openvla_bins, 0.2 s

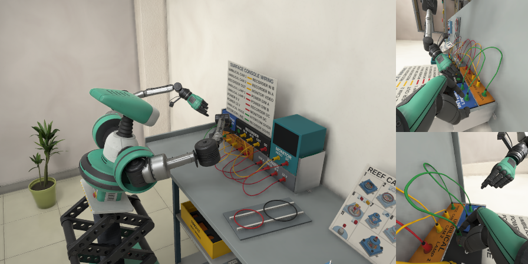R 184 -1 1900, 63 47 62, -49 -37 79, 0, tips 13 36 124, 16 58 126, 7 44 65, -10 42 58, -21 41 52. L 45 -109 2025, 68 50 53, -36 -40 84, 13, tips 15 -27 124, 15 -67 126, 6 -44 74, -10 -41 66, -21 -39 60. Base. Camera 948, 0 -90 -43

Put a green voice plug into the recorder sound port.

131 126 130 127 135 134 0 128 128 128 128 128 128 128 128 128 128 128 128 128 128 128 128 128 128 128 128 128 34 128 128 128 128 128 128 128 128 128 128 128 128 128 128 128 128 128 128
